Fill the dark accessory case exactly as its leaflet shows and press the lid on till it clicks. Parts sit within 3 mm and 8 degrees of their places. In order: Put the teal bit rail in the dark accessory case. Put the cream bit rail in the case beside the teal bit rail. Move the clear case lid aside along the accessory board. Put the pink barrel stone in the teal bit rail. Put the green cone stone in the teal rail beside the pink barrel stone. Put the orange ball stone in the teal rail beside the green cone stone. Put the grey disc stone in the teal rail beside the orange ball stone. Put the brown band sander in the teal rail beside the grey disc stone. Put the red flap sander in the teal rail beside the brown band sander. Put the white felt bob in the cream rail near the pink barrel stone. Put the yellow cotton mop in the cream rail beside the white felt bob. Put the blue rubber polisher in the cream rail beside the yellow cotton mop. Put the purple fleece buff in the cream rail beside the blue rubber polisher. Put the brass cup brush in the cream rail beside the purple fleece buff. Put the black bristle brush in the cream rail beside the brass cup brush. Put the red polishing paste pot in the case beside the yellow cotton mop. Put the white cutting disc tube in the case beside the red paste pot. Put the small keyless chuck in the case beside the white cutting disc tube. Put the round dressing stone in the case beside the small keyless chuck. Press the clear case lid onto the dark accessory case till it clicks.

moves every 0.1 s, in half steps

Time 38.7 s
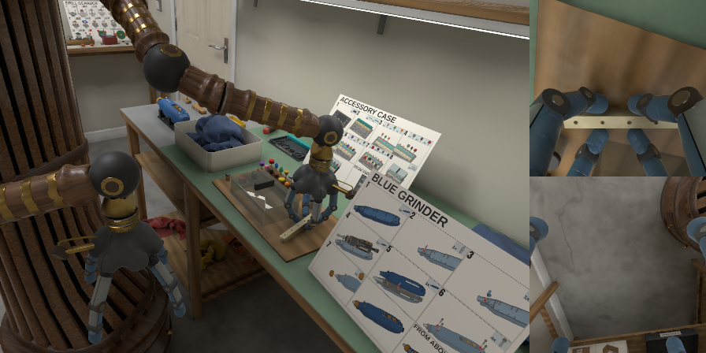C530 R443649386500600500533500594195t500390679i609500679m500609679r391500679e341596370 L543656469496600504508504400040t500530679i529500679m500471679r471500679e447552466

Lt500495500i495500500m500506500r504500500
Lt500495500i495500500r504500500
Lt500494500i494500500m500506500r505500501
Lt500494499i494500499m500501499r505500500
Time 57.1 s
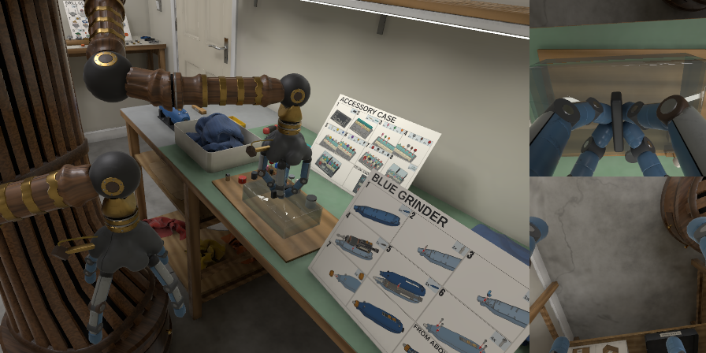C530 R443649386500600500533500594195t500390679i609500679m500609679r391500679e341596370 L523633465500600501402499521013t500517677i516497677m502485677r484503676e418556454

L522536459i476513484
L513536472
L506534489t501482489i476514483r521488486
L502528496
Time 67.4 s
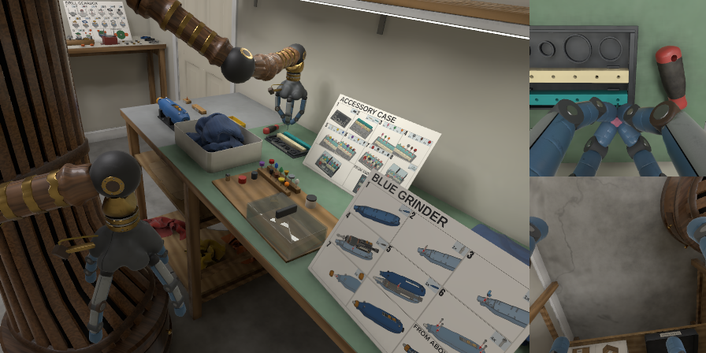C530 R443649386500600500533500594195t500390679i609500679m500609679r391500679e341596370 L536643631500600500402500518007t500513679i515500678m500485679r487500678e483566542

L499504501
L500508500
L499508499
L497508500
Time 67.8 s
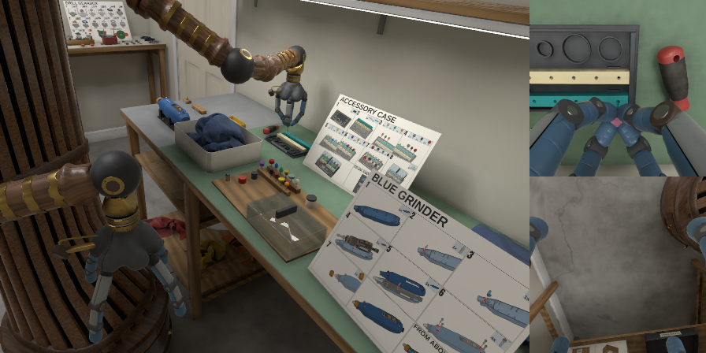C530 R443649386500600500533500594195t500390679i609500679m500609679r391500679e341596370 L536645631500600500402500518007t500513679i515500678m500485679r487500678e482567543

L497508500
L497506500
L497506500
L497508500m501514492r510499494
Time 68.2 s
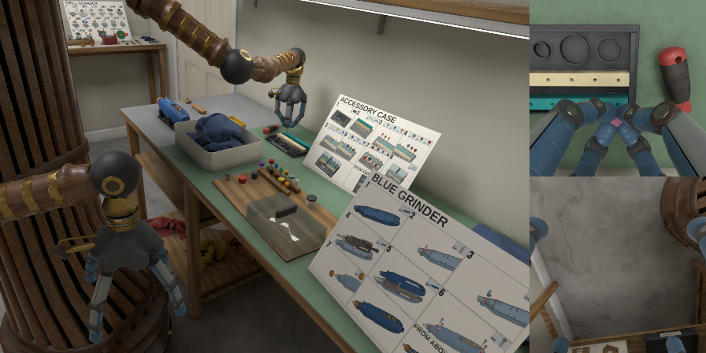C530 R443649386500600500533500594195t500390679i609500679m500609679r391500679e341596370 L536646631500600500402500518007t500513679i515500678m500485679r487500678e482567543

L499508499
L499506499
L497506500
L499506501
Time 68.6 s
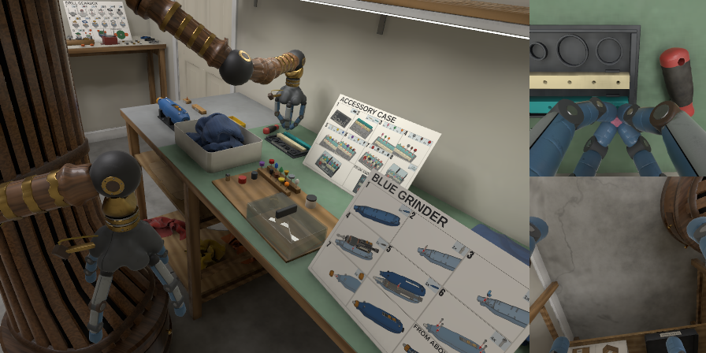C530 R443649386500600500533500594195t500390679i609500679m500609679r391500679e341596370 L536649631500600500402500518007t500513679i515500678m500485679r487500678e481568544

hold
hold
hold
L499498499t500496498i494500497m500507496r505500497
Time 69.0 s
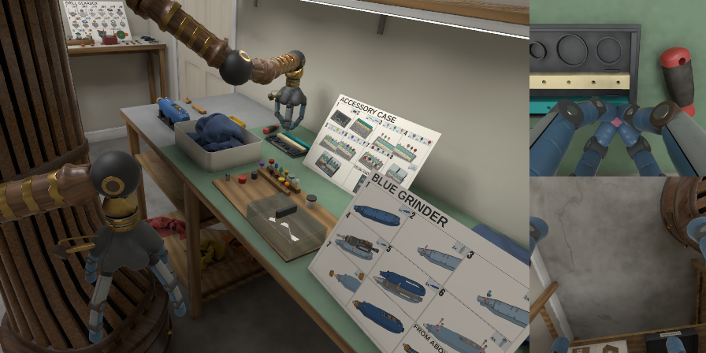C530 R443649386500600500533500594195t500390679i609500679m500609679r391500679e341596370 L536649631500600500402500518008t500513679i515500678m500485679r487500678e481568544

Lt500499500i499500500m500501500r501500500
Lt500501500i501500500m500499500r499500500
Lt500502500i502500500m500499500r499500500
Lt500502499i502500499m500498499r498500499
Lt500503499i503500499m500497499r497500499
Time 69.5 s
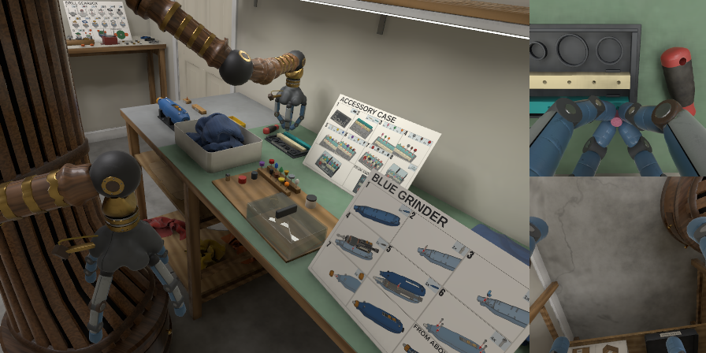C530 R443649386500600500533500594195t500390679i609500679m500609679r391500679e341596370 L536649631500600500402500518012t500515679i517500678m500483679r485500679e481568544

L497498500t500503500i503500500r497500500
Lt500503500i502500500
L497494500t500504500i503500501m500497500r496500501
L497488500
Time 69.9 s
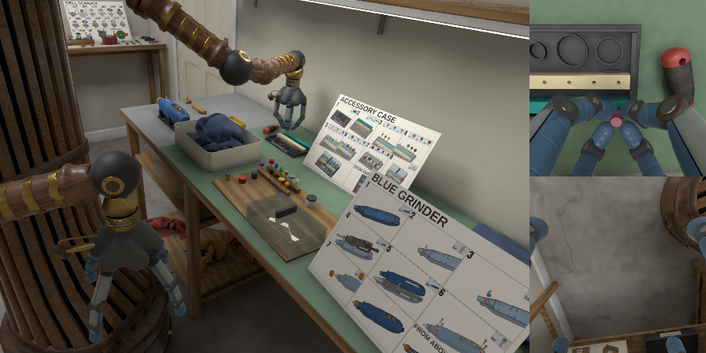C530 R443649386500600500533500594195t500390679i609500679m500609679r391500679e341596370 L536649631500600500402500518018t500518679i519500678m500481679r482500678e481568544

L499478499
L499466496
L497454484i499500500e508484479
L495446467e506484462
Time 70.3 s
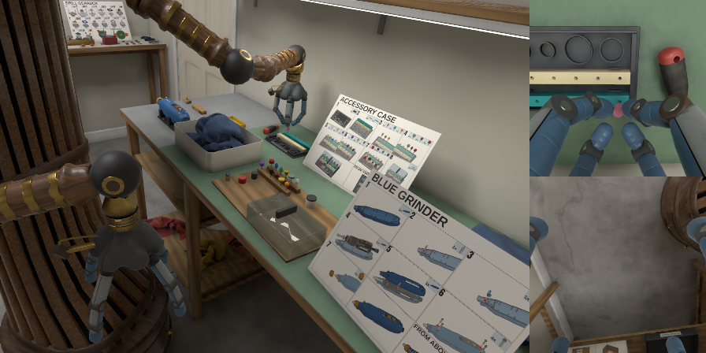C530 R443649386500600500533500594195t500390679i609500679m500609679r391500679e341596370 L536644631500600500402500518022t500521679i521500679m500479679r479500679e482566541

L491448446m500501500e499490445
L489454422e492498429
L488462406499502501500e484500420
L487470399i501500500e477502418
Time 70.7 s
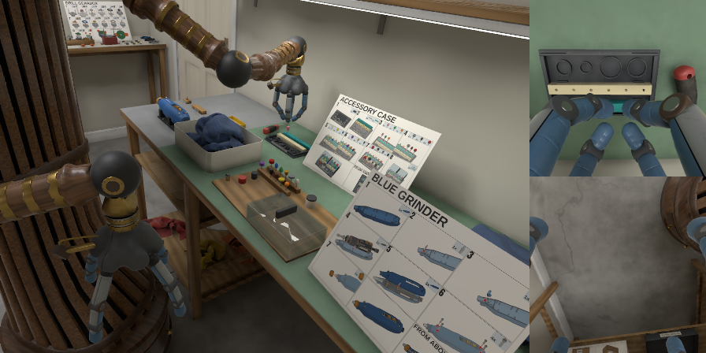C530 R443649386500600500533500594195t500390679i609500679m500609679r391500679e341596370 L534632614501600500402501519022t500521679i520500679m500479679r479500679e480566525

L488476397496500501500e474500421
L487482396e471500423
L487486396496502501500e467500425
L487488396e464498427
